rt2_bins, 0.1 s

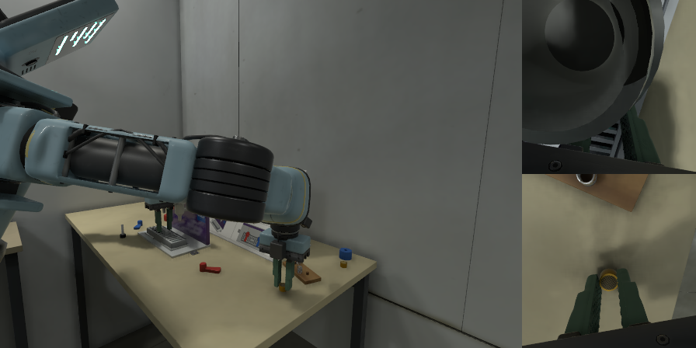R 484 -491 26, 0 1 -100, 3 -100 -1, 18. L 540 6 52, 0 0 -100, -97 25 0, 26. Base. Camera -74 -770 376, 84 52 -14, 53 -85 1

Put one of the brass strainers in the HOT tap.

0 124 135 137 128 128 128 224 123 134 139 128 128 128 195 128 128 128
